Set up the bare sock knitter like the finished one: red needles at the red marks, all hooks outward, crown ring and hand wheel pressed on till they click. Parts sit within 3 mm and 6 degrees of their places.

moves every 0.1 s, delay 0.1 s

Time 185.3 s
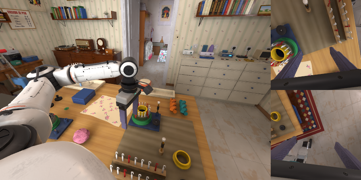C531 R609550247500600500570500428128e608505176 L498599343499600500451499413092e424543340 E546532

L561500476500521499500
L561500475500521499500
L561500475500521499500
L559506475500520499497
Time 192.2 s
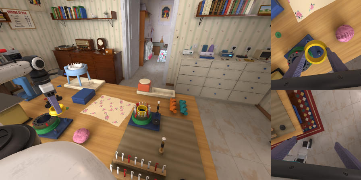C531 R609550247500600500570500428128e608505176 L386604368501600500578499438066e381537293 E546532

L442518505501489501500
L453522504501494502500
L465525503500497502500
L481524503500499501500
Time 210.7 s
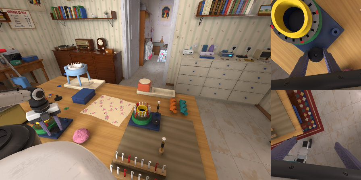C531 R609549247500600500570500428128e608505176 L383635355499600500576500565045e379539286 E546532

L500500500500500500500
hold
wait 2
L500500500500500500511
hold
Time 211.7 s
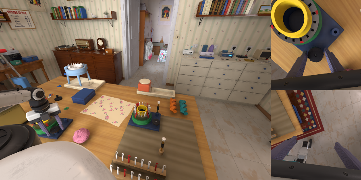C531 R609550247500600500570500428128e608505176 L383635355500600500576500565056e379539286 E546532

L500485500
L500475500
L501467500
L501465500
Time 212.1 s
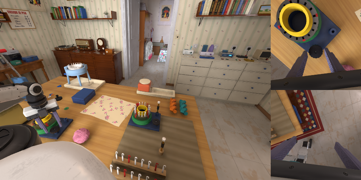C531 R609550247500600500570500428128e608505176 L383627355499600501576500565056e379537284 E546532

L500467500
L500474500e500496497
L500482500e500499498
L500490500
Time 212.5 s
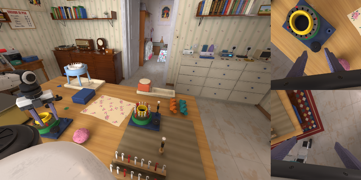C531 R609549247500600500570500428128e608505176 L383613355499600500576500565056e379532281 E546532

hold
hold
hold
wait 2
B500500492
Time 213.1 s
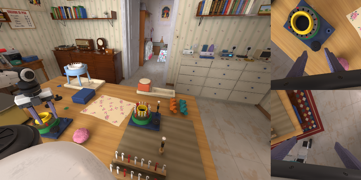C531 R609549247500600500570500428128e608505176 L383611355500600500576500565056e379532281 E546532

B500500476
R501500499 B500500459
L501499500 B500500447
L501500500 B500500441
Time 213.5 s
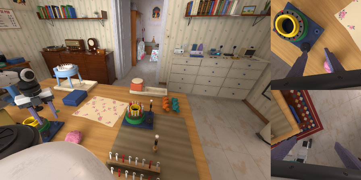C531 R609549247500600500570500428128e608505178 L383611355500600500576500565056e377532279 E546532

R500500499 L501500500 B500500443
B500500453
B500500469
R499500501 L499501500500500499500 B499500487
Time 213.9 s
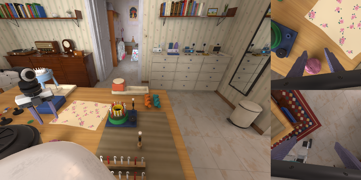C531 R609549247500600500570501428128e608505177 L383611355499600500576500565056e378532280 E546532

R499500502 L498501499 B493500495
B481500492
B467500485
B455501478
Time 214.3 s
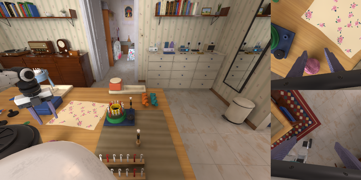C532 R609549247499600500570500428128e609505177 L383611355500600500576500565056e379532281 E546532

L499499500 B446502473
R499499499 L500500501 B441502471
B439501470
B441501470
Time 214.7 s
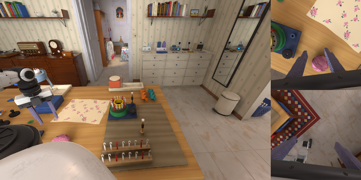C531 R609549247500600500570500428128e611505180 L383611355500600500576500565056e380532282 E546532

B445502472
B453502477
B463501482
R501501502 L500500500 B476500488
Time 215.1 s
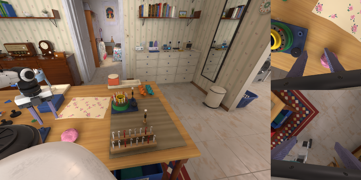C531 R609549247500600500570500428128e610505178 L383611355500600500576500565056e380532282 E546532

B489500495
B499500506
B502500523
R500500502 L499501500 B501500540
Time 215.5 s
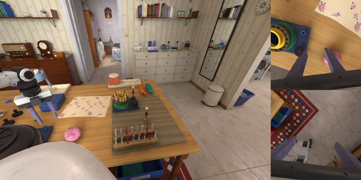C531 R609549247500600500570500428128e607505175 L383611355500600500576500565056e379532282 E546532

B499500553
L498500499 B499500561
L499500500 B499500561
B500500555
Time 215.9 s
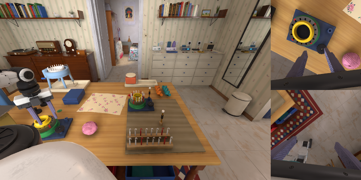C531 R609549248500600500570500428128e607505173 L383611355500600500576500565056e380532283 E546532

B500500543
L501500500 B500500527
hold
R500500499 L502500501
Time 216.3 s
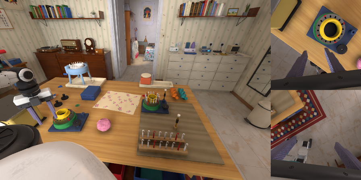C531 R609549248500600500570500428128e608505176 L383611355501600500576499565056e379532281 E546532

hold
hold
R500500500
hold
hold
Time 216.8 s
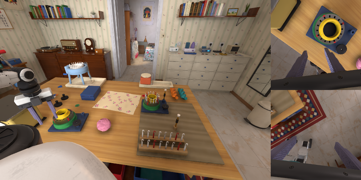C531 R609549247500600500570500428128e608505176 L383611355500600500576500565056e379532281 E546532

R500500500 L506493501500500500466
L513486503500502500500
L528484507500506500500
L542485510500512500500
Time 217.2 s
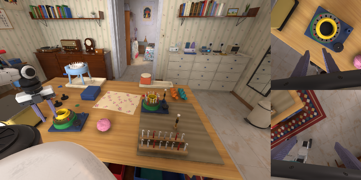C531 R609549247500600500570500428128e608505176 L387607356500600500578500563031e379531282 E546532

L553488510500523500500
L560491509500532500500
L563494507500536500500e508508530
L563496504500537500500
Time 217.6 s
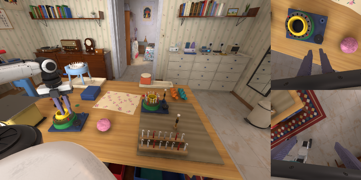C531 R609549247500600500570500428128e608505176 L411602360500600500596500529022e381530290 E546532

L564497501500537499500
L564498497499537499500
L564499494500537500500
L563500492500537500500
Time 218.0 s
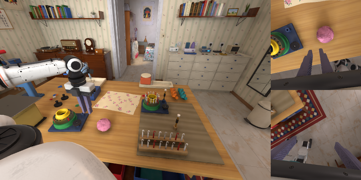C531 R609549247500600500570500428128e608505176 L439601360500600500596500472022e386534304 E546532

L562500488500537499500
L561501484500537499500
L560502481500537499500
L560503478500537500500
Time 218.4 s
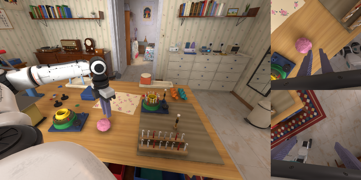C531 R609549247500600500570500428128e608505176 L467601354500600501566500425022e397538321 E546532

L558505475500537500500
L557507473499537500500
L555511470499534499500e547511527
L551515469500529499500e548508522
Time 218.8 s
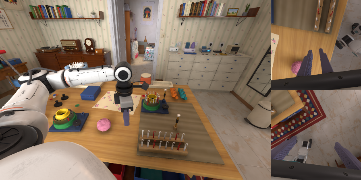C531 R609549247500600500570500428128e608505176 L492604343500600500515500401022e416544336 E546532

L543519472500519499500e542510516
L534523477500510499500e535514510
L520523486
L509518493
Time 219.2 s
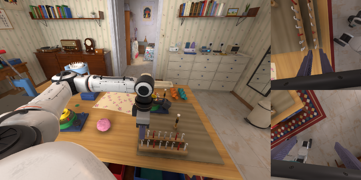C531 R609549248500600500570500428128e607505176 L510613332500600500489500401022e435549343 E546532

L503510498
hold
hold
hold
L500506501
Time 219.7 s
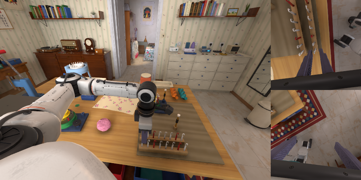C531 R609549247500600500570500428128e608505176 L511617331500600500489500401022e437551344 E546532

L500513502
L500519502
L500522501
L500520500500499500500
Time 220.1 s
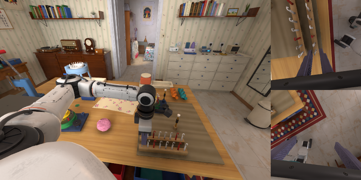C531 R609549247500600500570500428128e608505176 L511622331500600500489500401022e437553343 E546532

L500514500
L500507500500500500500
hold
hold
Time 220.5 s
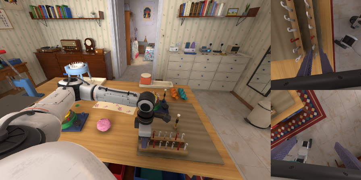C531 R609549247500600500570500428128e608505176 L511628331500600500490500400022e437555343 E546532

L500499500500500500477
hold
hold
L500500500
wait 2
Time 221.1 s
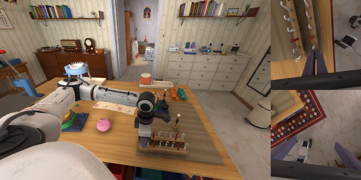C531 R609549247500600500570500428128e608505176 L511628331500600500490500401003e437555343 E546532

hold
hold
L500490500
L499479500
L496469503500499500500
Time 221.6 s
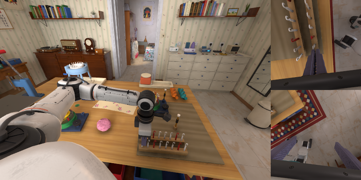C531 R609549247500600500570500428128e608505176 L511625331500600500490500401003e437555343 E546532

L490464508500497500500
L475467517500489501500
L461472526499479501500
L455479529499469500500
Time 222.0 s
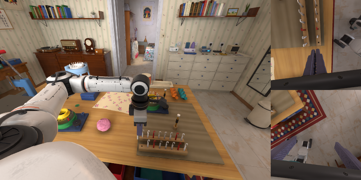C531 R609549247500600500570500428128e607505176 L503611337500600500502500400003e431549342 E546532

L453486528500462500500
L453491526500459501500
L453493526500459501500
L452495524500459501500
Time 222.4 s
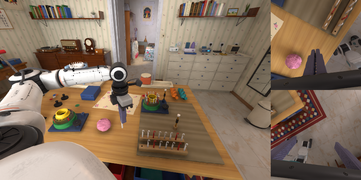C531 R609549247500600500570500428128e608505176 L482605349500600500557499418003e411543333 E546532

L451495523500459500500
L451496522500459500500
L451497521500458501500e476493475
L450498519500458501500e480496476
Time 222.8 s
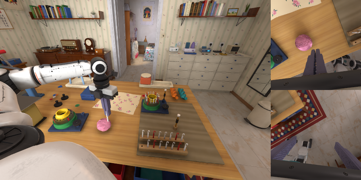C531 R609549247500600500570500428128e608505176 L461603359501600500595499467003e398537321 E546532

L449498517500459501500
L448499515500459501500
L448500515501459501500
L448500514501459501500
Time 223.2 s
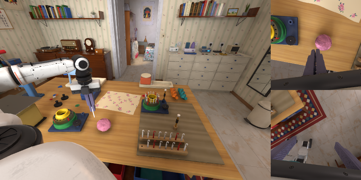C531 R609549247500600500570500428128e608505176 L438602366500600499595500531003e390535311 E546532

L448500512500459501500
L447500510500459500500e492497484
L447500509501459500500e493500486
L447500508501459501500
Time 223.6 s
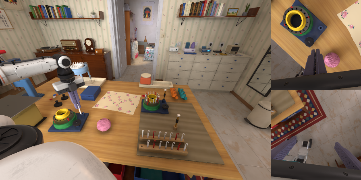C531 R609549247500600500570500428128e608505176 L415602371501600500558500581003e386533303 E546532

L446500507500459501500
L444501505500460501500
L442501503500463501500
L445502502500473501500
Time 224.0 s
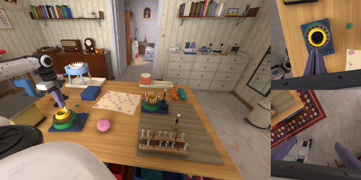C531 R609549247500600500570500428128e608505176 L390602374500600499500501600003e384532300 E546532

L452503501501484501500
L466506500501493501500
L480509500
L491514500
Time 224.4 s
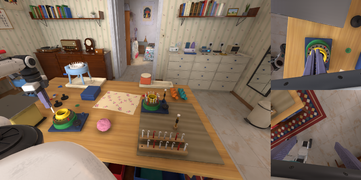C531 R609549247500600500570500428128e608505176 L372604374500600500478500598003e384532300 E546532

L498516500
L500511501
hold
hold
